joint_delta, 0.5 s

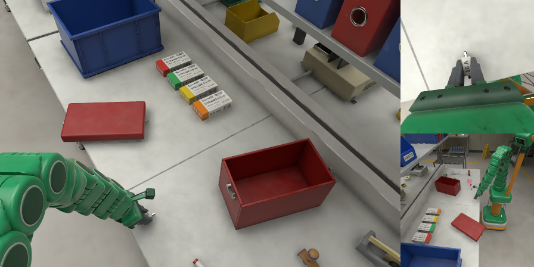R joints -53 4 -2 36 -52 7 -70, 388 283 25, 39 -5 -92, -11 -99 0, 20. Camera 275 -160 992, 36 51 -78, 84 -55 2

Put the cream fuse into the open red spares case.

R500493517497495514485480
